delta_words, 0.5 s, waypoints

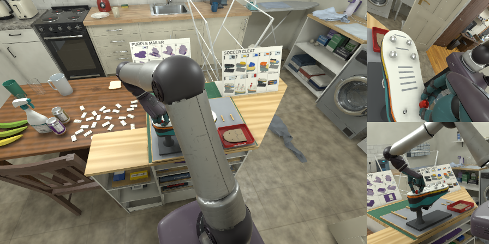R -94 540 471, 1 100 0, 83 -1 -56, 12, tips 14 32 125, 24 60 126, 6 59 125, -10 43 56, -22 41 51. Base. Camera 770, 0 76 65, 100 0 0

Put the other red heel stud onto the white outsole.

R down 1 open 18t500492500i500509500m500511500r500498506l501498504 B500500500
